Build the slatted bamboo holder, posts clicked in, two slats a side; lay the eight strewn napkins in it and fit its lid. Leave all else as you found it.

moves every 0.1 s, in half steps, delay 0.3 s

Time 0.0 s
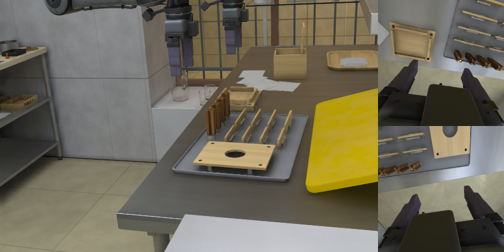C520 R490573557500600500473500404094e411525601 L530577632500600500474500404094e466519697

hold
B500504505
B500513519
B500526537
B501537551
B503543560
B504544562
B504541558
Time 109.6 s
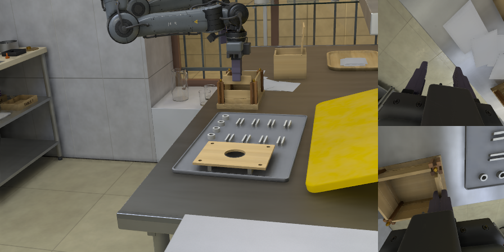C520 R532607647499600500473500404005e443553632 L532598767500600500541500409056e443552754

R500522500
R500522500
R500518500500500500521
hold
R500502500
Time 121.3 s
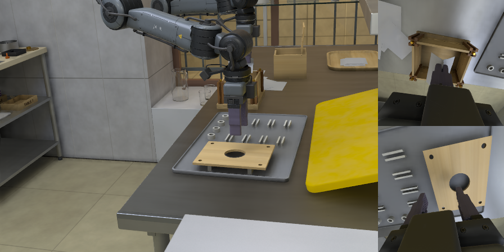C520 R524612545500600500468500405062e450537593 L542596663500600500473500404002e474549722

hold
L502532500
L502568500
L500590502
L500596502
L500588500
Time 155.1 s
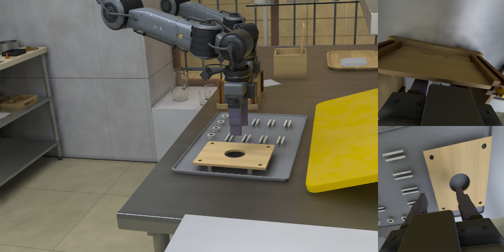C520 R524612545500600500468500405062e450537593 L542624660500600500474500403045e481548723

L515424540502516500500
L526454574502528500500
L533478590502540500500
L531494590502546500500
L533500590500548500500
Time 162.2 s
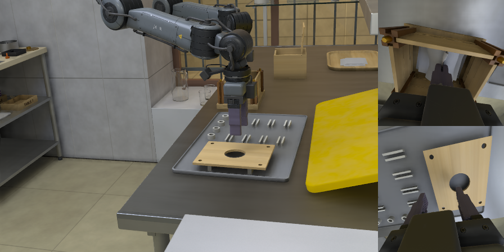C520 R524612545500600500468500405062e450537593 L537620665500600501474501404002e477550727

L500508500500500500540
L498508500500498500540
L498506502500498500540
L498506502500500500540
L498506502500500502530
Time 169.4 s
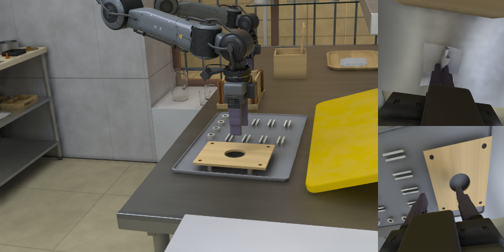C520 R524612545500600500468500405062e450537593 L555630755500600500476500403004e471550753

L497412475
L493408462500500498500
L491408453501500494500
L491414443502500490500
L489426431500500488500
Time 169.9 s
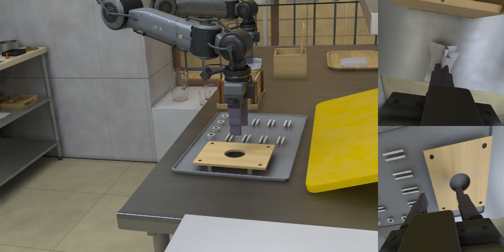C520 R524612545500600500468500405062e450537593 L554611750501600500476500403004e469552739

L487444418498500487500
L484466405498502491500e469498470
L481482398497502495500e475498481
L481494398494502499500
L481500398
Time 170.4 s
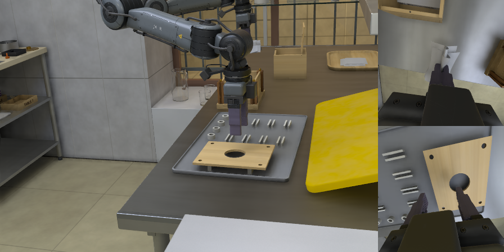C520 R524612545500600500468500405062e450537593 L550594730512599499475502403004e461552725

L479502398497500504500
L477502400498500508500
L479502400502500513500
L479504398504502513500
L479504400506502513500
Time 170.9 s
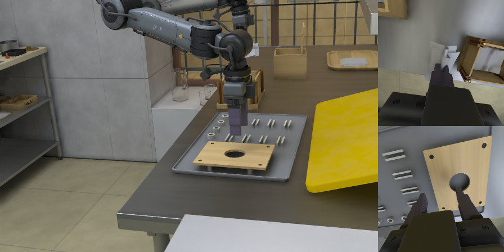C520 R524612545500600500468500405062e450536593 L545593702509600497475499403004e458552724

L476504402
L480504402e525492476
L484512417500500502500e526494483
L488520435e525496495
L492520460e518498501
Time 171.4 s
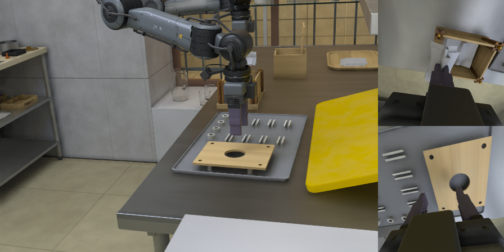C520 R524612545500600500468500405062e450537593 L539594675501600500474501403004e466550718

L497512485
hold
hold
hold
hold
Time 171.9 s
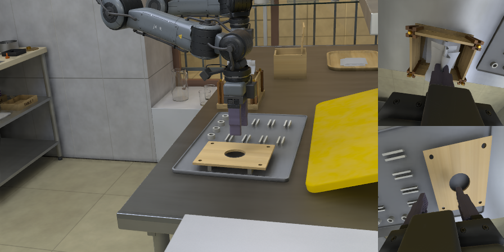C520 R524612545500600500468500405062e450537593 L537598665500600500474500403004e470549718

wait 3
L500530500
L498562500
L500584502500502500500
L500588500
L500578500
L500560502
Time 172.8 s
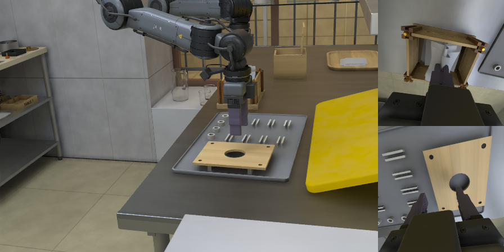C520 R524612545500600500468500405062e450537593 L537607665500600500474500403004e474550723

L500544502
L500530500
L500518500
L498510502500500500540
L498510502500500500540
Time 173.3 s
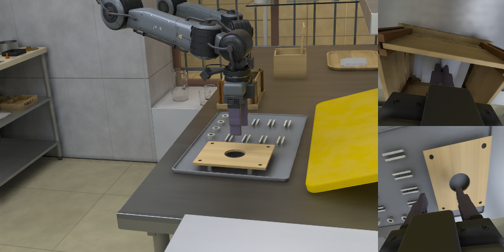C520 R524612545500600500468500405062e450537593 L537624665500600500473500404004e480549728

L498508502502500500540
L498508502502500500540
L495510503500500500540
hold
hold
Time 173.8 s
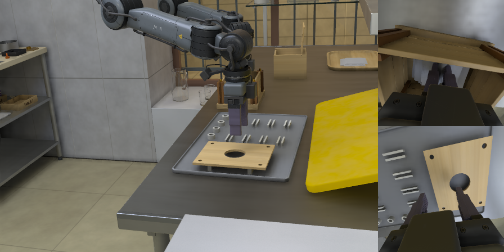C520 R524612545500600500468500405062e450537593 L538624665500600500473500404028e480549728

hold
hold
hold
L494510501
hold
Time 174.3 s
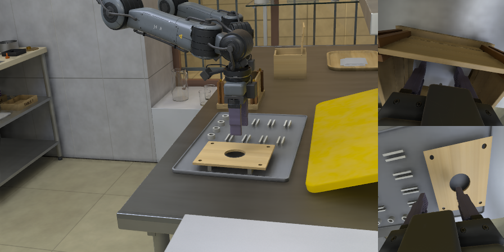C520 R524612545500600500468500405062e450537593 L538624665501600500473500404060e480549728

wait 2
L494504501
L494476501
L494442501
L500412502
L508402512
L520420543
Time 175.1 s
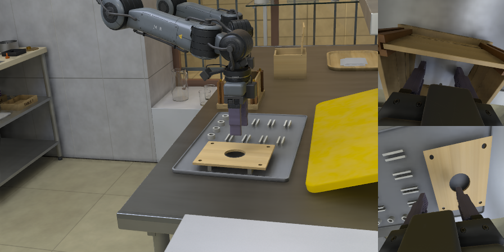C520 R524612545500600500468500405062e450537593 L537618665500600500473500404061e477550727

L532444578
L538464597e484500489
L540478599
L542488598499500496500
L544494600498500491500
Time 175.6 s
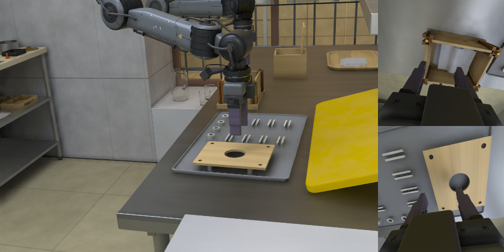C520 R524612545500600500468500405062e450537593 L543599680500600500473500404061e469550721

L543498602500500492500
L542502596
L534510578502500500500
L523516558502500502500
L512512533502500502500
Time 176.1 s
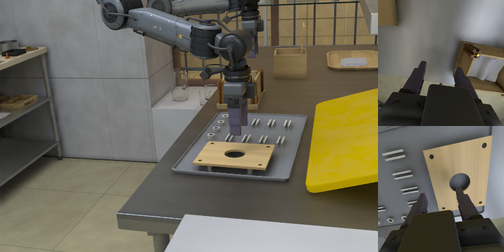C520 R524612545500600500468500405062e450537593 L555598707505600498473500404061e470551725

hold
hold
hold
R500530500500498500500
R498558500
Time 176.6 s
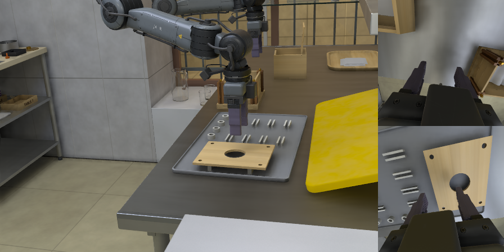C520 R524612545500600500468500405062e450537593 L558600715503600499473500404061e472551728

R498564502
R500554502
R500530500
hold
hold
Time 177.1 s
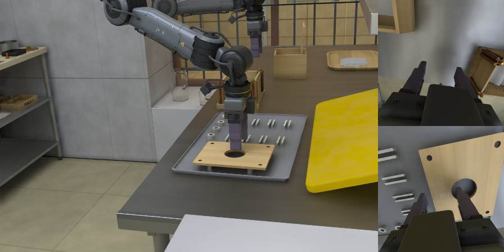C520 R524624545500600500469500405062e455532590 L558600715503600499473500404061e472551728

R500500500502500500460
R500500500502500500460
R500500498500500500460
R500500500500500500460
R500500500500500500460
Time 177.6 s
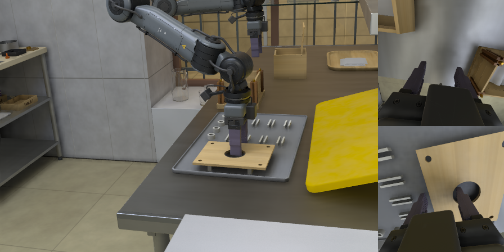C520 R524625545500600501469500405056e456531590 L558600715503600499473500404061e472551728

R500500500500500500490
R500498500500500500490
R500484500500500500490
R500470500
R500460500
R500458500
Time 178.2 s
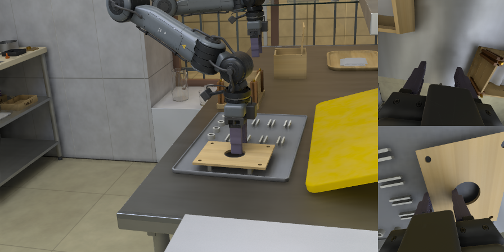C520 R524624545500600500469500405043e455532590 L558600715503600499473500404061e472551728

R500474500
hold
hold
B500501500
R500498500 B499509500
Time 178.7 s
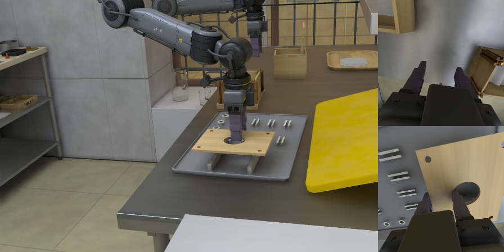C520 R524616545500600501469500405043e451535592 L558600715503600499473500404061e472551728

B498524500
B496539500
B495549500
B495553499
B495549499
B496538500
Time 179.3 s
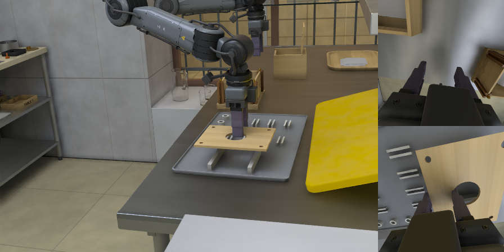C520 R527616557500600501469501405043e455535607 L561600726504600499473500404061e476551742

B498522500
hold
hold
hold
hold
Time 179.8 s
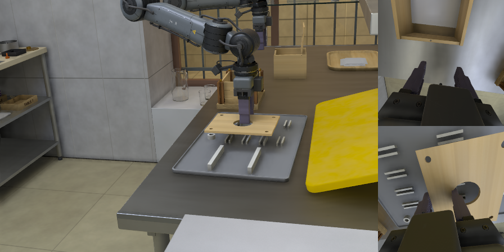C520 R533617577500600501469501405043e460536623 L567600747503600499473500404061e481551759

hold
R500500500
hold
hold
R492486529500486500500
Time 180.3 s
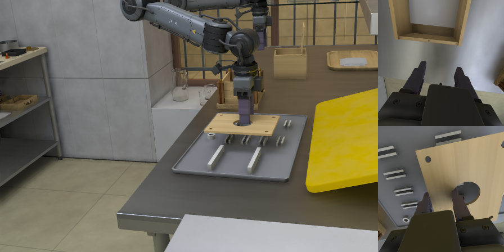C520 R532616575500600500469500405043e460535623 L567600745503600499473500404061e481551758

R484470560500470500500
R478464583500460500500
R476458589500456500500
R476458593500458500500
R475462597500460500500
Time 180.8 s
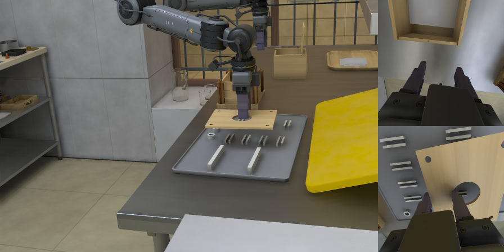C520 R530612584500600500483500401043e452543631 L567600745503600499473500404061e481551758

R475468599500458502500
R475474599500458502500
R474480601502452500500
R473486605502444500500
R473492605500444500500
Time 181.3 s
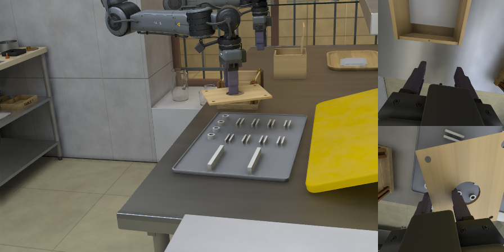C520 R523602610500600499523499403043e441550648 L567600745503600499473500404061e481551758

R474496603500446500500
R474500603500448500500
R474500603500452500500
R474500603502454500500
R474500601502454500500
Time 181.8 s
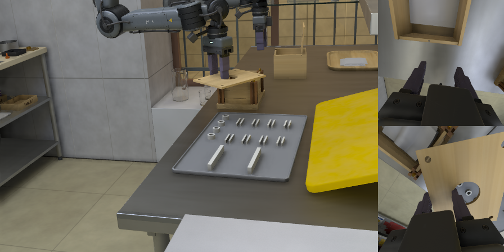C520 R515599639500600500568500426043e430552662 L567600745503600499473500404061e481551758

R477502585500456500500
R481504568500460500500
R485510558500470500500
R488514553500482500500
R492512531500492500500
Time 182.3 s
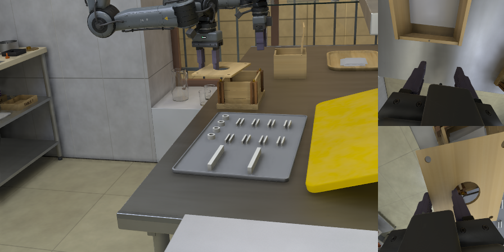C520 R508600665500600500592500462043e423552668 L567600745503600499473500404061e481551758

hold
hold
hold
hold
hold
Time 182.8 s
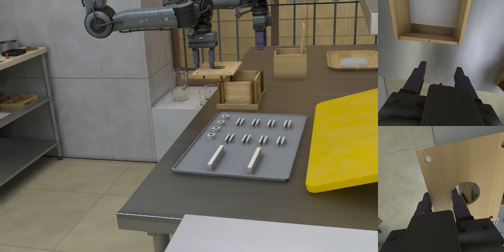C520 R506602673500600500596500474043e421552667 L567600745503600499473500404061e481551758

hold
R500498498
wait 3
R526500493
R554500486
R573498482500500500500
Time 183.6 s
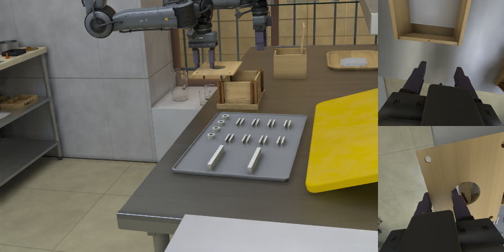C520 R506602673500600500596500473043e421552667 L567600745503600499473500404061e481551758

R573500482
R558508485500500500500
R539516487500500500500
R520520494
R505520497
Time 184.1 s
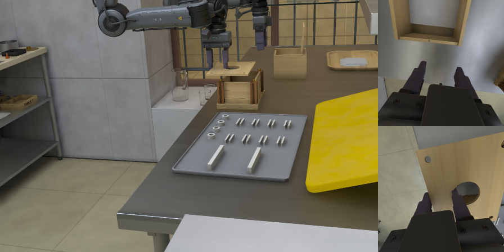C520 R522602669500600500596500473043e438551663 L567600745504600499473500404061e481551758

R500518500
R500516500
hold
hold
hold
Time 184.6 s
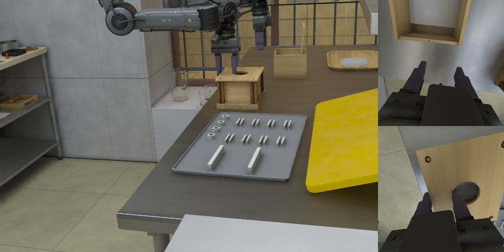C520 R525608668499600500596500473043e440550658 L567600745503600499473500404061e481551758

R498504502500500500515
hold
hold
hold
hold
hold
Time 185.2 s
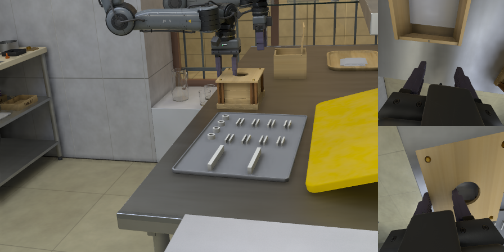C520 R525609668499600500596501473058e440550658 L567600745503600499473500404061e481551758

R500494500
R500470500
R497446493
R483454462
R465476430
R454490412
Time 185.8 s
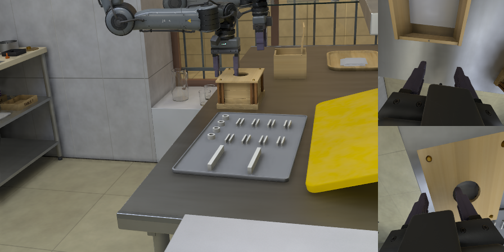C520 R525604668500600500596500474058e440550662 L567600745503600499473500404061e481551758

R452496411
R456498414
R457496416
R465496430
R473498448
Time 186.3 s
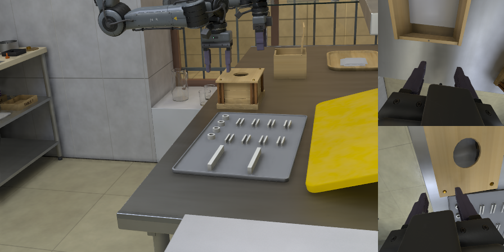C520 R515599648500600500596500474058e432551666 L567600745503600499473500404061e481551758

R485500473
hold
R500500500
hold
hold
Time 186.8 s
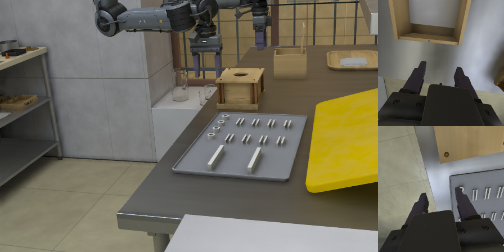C520 R508598634500600500596500474058e431551668 L567600745503600499473500404061e481551758

hold
hold
hold
hold
hold
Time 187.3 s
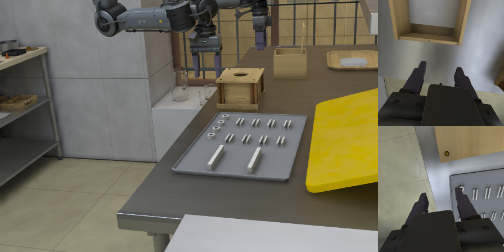C520 R508598634500600500596500474058e431551667 L567600745503600499473500404061e481551758

hold
hold
hold
hold
hold
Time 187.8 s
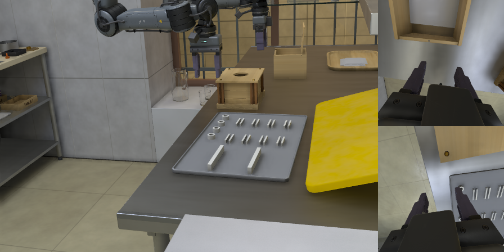C520 R508598634500600500596500474058e431551667 L567600745503600499473500404061e481551758

done
